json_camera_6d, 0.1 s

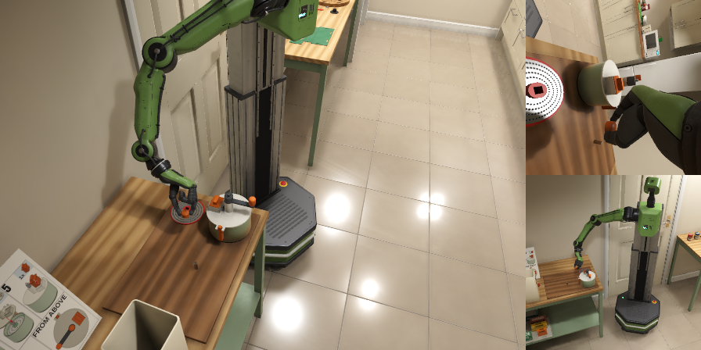R -240 113 1185, 6 100 8, 99 -7 10, 10, tips 15 30 124, 15 64 126, 6 45 63, -10 42 57. Base. Camera 1035, 2 -72 -69
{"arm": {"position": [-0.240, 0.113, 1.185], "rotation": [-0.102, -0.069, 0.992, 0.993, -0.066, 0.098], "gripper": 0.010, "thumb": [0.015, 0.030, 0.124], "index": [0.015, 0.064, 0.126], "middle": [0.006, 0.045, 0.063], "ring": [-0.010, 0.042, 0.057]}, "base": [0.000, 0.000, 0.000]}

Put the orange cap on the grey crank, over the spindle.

{"arm": {"position": [-0.240, 0.100, 1.175], "rotation": [-0.096, -0.063, 0.993, 0.994, -0.056, 0.093], "gripper": 0.000, "thumb": [0.016, 0.037, 0.122], "index": [0.017, 0.056, 0.123], "middle": [0.006, 0.045, 0.064], "ring": [-0.010, 0.042, 0.057]}, "base": [0.000, 0.000, 0.000]}
